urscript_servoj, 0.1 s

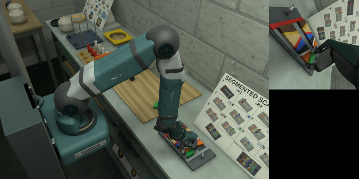R joints 24 51 129 -40 -33, 460 -188 37, -3 -35 -94, 100 3 -4, 24, tips 16 20 124, 15 72 126, 6 45 63. Torso joints 789. Base. Camera -55 -600 939, 38 65 -65, 86 -52 -2
servoj([0.4260, 0.8907, 2.2562, -0.6912, -0.5817])
rq_move(192)
set_thumb([0.016, 0.020, 0.124])
set_index([0.015, 0.072, 0.126])
set_middle([0.006, 0.045, 0.063])
set_torso([0.789])
set_base([0.000, 0.000, 0.0000])

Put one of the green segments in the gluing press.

servoj([0.4267, 0.9150, 2.2813, -0.7997, -0.5825])
rq_move(232)
set_thumb([0.017, 0.028, 0.123])
set_index([0.016, 0.064, 0.124])
set_base([0.000, 0.000, -0.0002])
